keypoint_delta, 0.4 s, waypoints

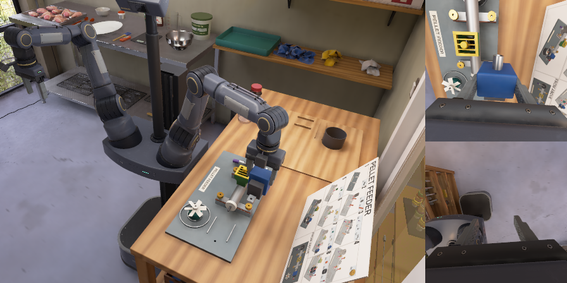R -669 660 1095, 0 100 0, -90 0 44, 70. L 193 712 720, 0 100 0, 87 0 -49, 66. Base. Camera 910, 3 62 78, 100 -5 0

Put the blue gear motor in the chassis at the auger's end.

R499500500501500499501501499 L401569430490500508505499492 B500500500
